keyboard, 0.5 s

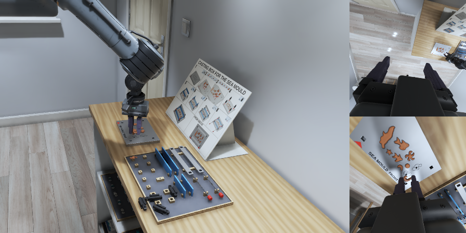R -110 616 1107, 0 100 -1, 99 0 -10, 20. L -208 110 1576, 0 100 0, 40 0 -92, 94. Base. Camera 665, 3 44 90, 100 -8 0

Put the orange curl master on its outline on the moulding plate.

R> f5 w1 e5 x3
